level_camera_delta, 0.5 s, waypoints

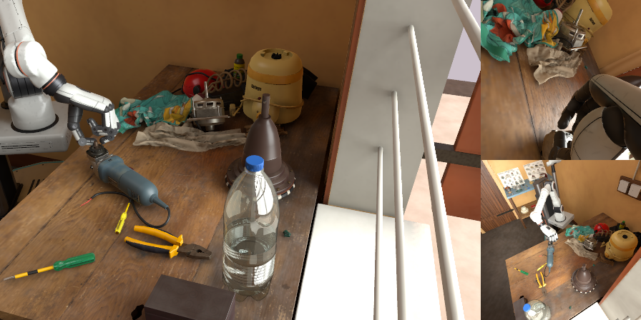R -376 684 1054, 11 96 -26, 91 1 40, 0, tips 24 53 155, 26 81 157, 9 62 102, -14 58 93, -30 55 84. Base. Camera 1511, 2 56 83, 100 -3 0

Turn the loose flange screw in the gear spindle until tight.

R500502500500500500500t500501500i500499500m500500503r500499501l500500500 B500500500
